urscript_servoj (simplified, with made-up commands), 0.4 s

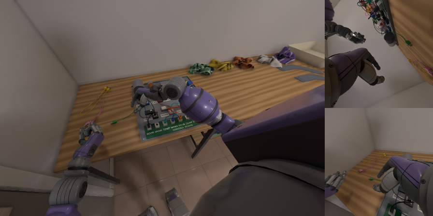R joints 28 35 -20 119 51 -62 48, 445 -73 1025, -3 68 -73, 100 5 1, 13, tips 15 27 124, 16 66 125, 6 43 74, -10 40 66. L joints -2 24 -17 117 8 -1 -79, 454 138 1001, 98 22 5, -21 98 -5, 12, tips 15 -27 124, 15 -66 125, 6 -43 74, -10 -40 66. Torso joints 517. Base. Head -28 50. Camera 92 -35 1409, 57 -30 -76, -47 -88 0
right: servoj([0.4944, 0.6073, -0.3483, 2.0803, 0.8895, -1.0906, 0.8353])
right: rq_move(220)
right: set_thumb([0.015, 0.027, 0.124])
right: set_index([0.016, 0.066, 0.125])
right: set_middle([0.006, 0.043, 0.074])
right: set_ring([-0.010, 0.040, 0.066])
left: servoj([-0.0340, 0.4150, -0.2913, 2.0398, 0.1394, -0.0204, -1.3860])
left: rq_move(222)
left: set_thumb([0.015, -0.027, 0.124])
left: set_index([0.015, -0.066, 0.125])
left: set_middle([0.006, -0.043, 0.074])
left: set_ring([-0.010, -0.040, 0.066])
set_torso([0.517])
set_base([0.000, 0.000, 0.0000])
set_head([-0.4886, 0.8706])

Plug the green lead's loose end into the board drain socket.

right: servoj([0.4944, 0.6073, -0.3492, 2.0824, 0.8882, -1.0928, 0.8367])
right: set_index([0.016, 0.067, 0.126])
left: servoj([-0.0354, 0.4183, -0.2912, 2.0410, 0.1408, -0.0187, -1.3848])
left: set_index([0.015, -0.066, 0.126])
set_base([0.001, 0.000, 0.0001])
set_head([-0.4871, 0.8711])
